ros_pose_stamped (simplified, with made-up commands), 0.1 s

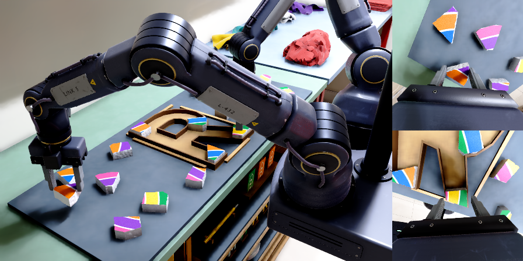R 363 -67 74, 1 0 -100, 44 -90 1, 65. L 553 421 79, 0 0 -100, -87 -49 0, 54. Base. Camera -104 866 675, 47 -71 -52, -83 -55 -1
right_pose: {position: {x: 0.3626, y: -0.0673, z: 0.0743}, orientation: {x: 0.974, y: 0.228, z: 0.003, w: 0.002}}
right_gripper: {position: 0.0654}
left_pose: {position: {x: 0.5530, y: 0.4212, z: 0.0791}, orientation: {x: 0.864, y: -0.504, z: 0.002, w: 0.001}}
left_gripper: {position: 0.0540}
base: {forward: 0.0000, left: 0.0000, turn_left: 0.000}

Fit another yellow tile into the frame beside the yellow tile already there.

right_pose: {position: {x: 0.3621, y: -0.0909, z: 0.0790}, orientation: {x: 0.969, y: 0.245, z: 0.002, w: 0.003}}
right_gripper: {position: 0.0684}
left_pose: {position: {x: 0.5526, y: 0.3849, z: 0.0951}, orientation: {x: 0.878, y: -0.479, z: 0.001, w: 0.002}}
left_gripper: {position: 0.0491}
base: {forward: 0.0001, left: 0.0001, turn_left: 0.000}
